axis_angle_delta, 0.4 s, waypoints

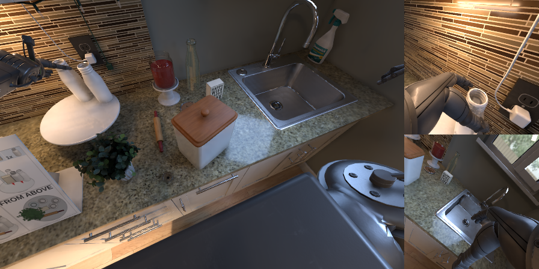R 215 -645 301, 0 0 -100, 100 0 0, 81, tips 13 -11 103, 20 89 104, 5 90 105, -9 34 56, -18 33 50. L 816 255 248, 61 -52 -60, -65 -76 1, 74, tips 13 4 105, 20 -83 106, 6 -83 105, -8 -33 54, -18 -33 49. Base. Head -23 55. Camera 119 -29 576, 52 -22 -82, -39 -92 0

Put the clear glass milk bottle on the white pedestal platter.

right position: 0.0 0.0 0.0; rotation: -0.83 -0.54 0.14 0.1; thumb: 0.0 0.0 0.0; index: 0.0 0.0 0.0; middle: 0.0 0.0 0.0; ring: 0.0 0.0 0.0; little: 0.0 -0.1 0.0
left position: -2.4 2.0 1.4; rotation: -0.89 -0.21 -0.41 0.6; gripper: 7.4; thumb: 0.0 0.0 0.0; index: 0.0 0.0 0.0; middle: 0.0 0.1 0.0; ring: 0.0 0.0 0.1; little: 0.0 0.0 0.0
base: 0.0 0.0 0.0
